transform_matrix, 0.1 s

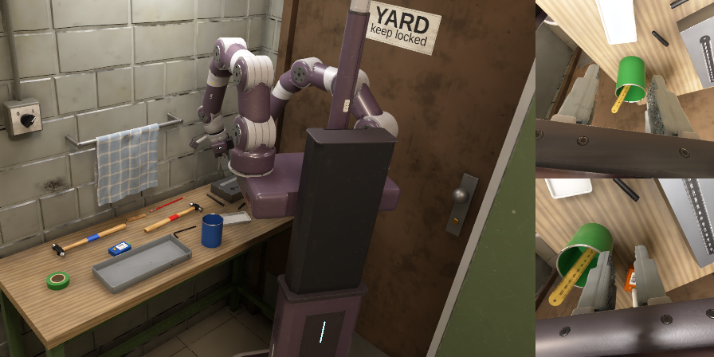R 441 41 145, 1 -1 -100, 99 16 1, 24. L 382 176 207, -7 -34 -94, 98 -21 0, 52. Base. Camera -1143 556 1011, 84 -29 -47, -27 -96 11
right matrix: -0.156 0.988 0.008 0.441 0.988 0.156 -0.007 0.041 -0.008 0.007 -1.000 0.145; gripper: 0.024
left matrix: 0.194 0.979 -0.068 0.382 0.918 -0.205 -0.339 0.176 -0.345 0.004 -0.938 0.207; gripper: 0.052
base: 0.000 0.000 0.000

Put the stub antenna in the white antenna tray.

right matrix: -0.552 0.834 0.003 0.434 0.834 0.552 0.003 0.085 0.000 0.004 -1.000 0.114
left matrix: 0.198 0.979 -0.055 0.352 0.944 -0.205 -0.258 0.231 -0.263 -0.001 -0.965 0.224
